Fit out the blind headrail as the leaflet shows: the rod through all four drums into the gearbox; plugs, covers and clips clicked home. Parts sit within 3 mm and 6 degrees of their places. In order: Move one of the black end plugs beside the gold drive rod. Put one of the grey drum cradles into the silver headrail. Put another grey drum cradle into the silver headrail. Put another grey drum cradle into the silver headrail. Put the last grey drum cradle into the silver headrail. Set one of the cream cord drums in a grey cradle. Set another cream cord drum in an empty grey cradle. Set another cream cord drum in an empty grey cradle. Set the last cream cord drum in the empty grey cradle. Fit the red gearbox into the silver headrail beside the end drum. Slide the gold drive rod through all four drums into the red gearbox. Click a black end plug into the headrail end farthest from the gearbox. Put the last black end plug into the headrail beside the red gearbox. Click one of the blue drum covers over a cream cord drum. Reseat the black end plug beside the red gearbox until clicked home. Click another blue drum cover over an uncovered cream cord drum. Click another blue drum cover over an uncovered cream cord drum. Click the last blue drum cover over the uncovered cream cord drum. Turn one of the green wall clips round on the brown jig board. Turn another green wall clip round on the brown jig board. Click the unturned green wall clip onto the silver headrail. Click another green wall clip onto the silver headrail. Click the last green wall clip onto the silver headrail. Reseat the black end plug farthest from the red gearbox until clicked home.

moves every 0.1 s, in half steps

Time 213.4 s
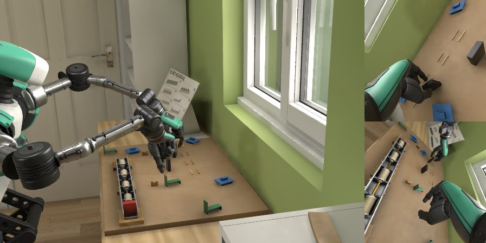C517 R477635574515599499508500600011t514529624i516566625m507543574r490541565l478539560e407599498 L485651669503599515401500515011t515472624i515434626m507457574r490460566l479461560e385586705

hold
L499500498
hold
hold
Lt500497500i500504500
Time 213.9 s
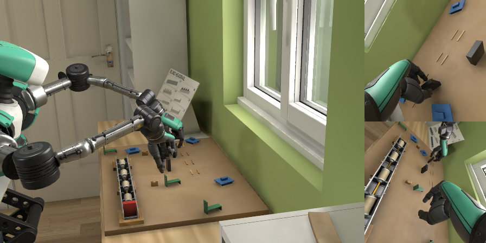C517 R477635574515599499508500600011t514529624i516566625m507543574r490541565l478539560e407599498 L485651669503599515401500515011t515472624i515434626m507457574r490460566l479461560e385586705

Lt500495500i501506500
Li501507500
Lt500496500i501507500
Lt500496500i500506500
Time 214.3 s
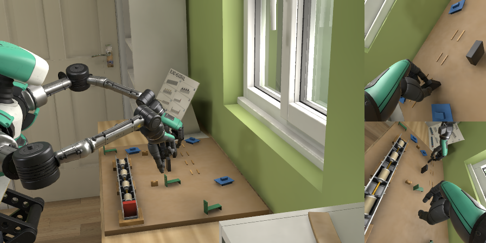C517 R477635574515599499508500600011t514529624i516566625m507543574r490541565l478539560e407599498 L485651669503599515401500515003t515467624i516441626m506457574r490460566l479461560e385586705

Lt500496500i500505500
Lt501496499i501506498
Lt501492497i502510496m500500498r500500498l500500498
Lt501488495i502513494m500500497r500500497l501500497
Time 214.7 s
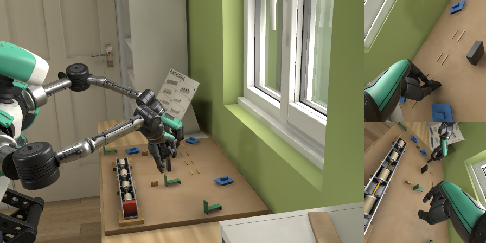C517 R477635574515599499508500600011t514529624i516566625m507543574r490541565l478539560e407599498 L485651669503599515401500515001t515467625i516444626m506457574r490460565l479461559e385586705

Li502512495m500500497
Lt501487496i502512496m500500497r500500497l501499497
Lm500500497r500500497
L500494500i502513496m500500497l500500498
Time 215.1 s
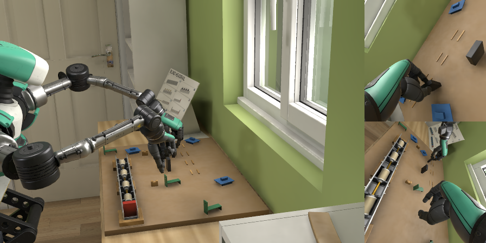C517 R477635574515599499508500600011t514529624i516566625m507543574r490541565l478539560e407599498 L485651669503599515401500515001t515466624i516444626m507456569r490460561l479460555e385586705

L500474500m500500497r500500497l500500498
L498452501
L493442498500506500500m500500497r500499497l500499498
L482444494500516500500
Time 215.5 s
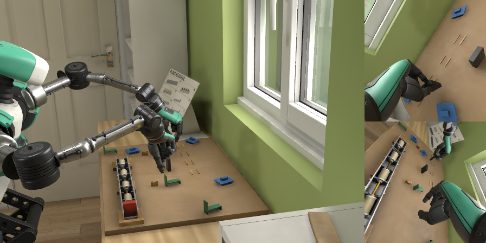C517 R477635574515599499508500600011t514529624i516566625m507543574r490541565l478539560e407599498 L484643669503599515401501517001t514466624i516444626m507456566r491460558l479460553e384584706

L458456485498532501500t502487496m500500497l500499498
L433468476496546501500m500499498r499499499e452498543
L411482468496558501500e442506549
L400492464497564502500e439516548
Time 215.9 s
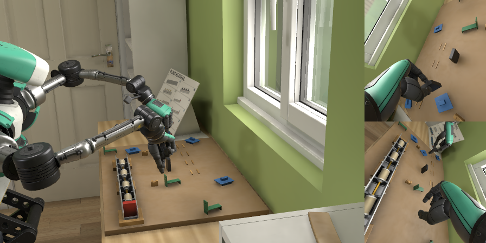C517 R477635574515599499508500600011t514529624i516566625m507543574r490541565l478539560e407600498 L471636665507599512411500546001t514466624i516444626m507455563r490458557l478459551e374584714

L395496463495568504500r500499499e442524543
L395502463497570505500e455530533
L397500464497568505500e460526527
L400500464497566505500e469522519
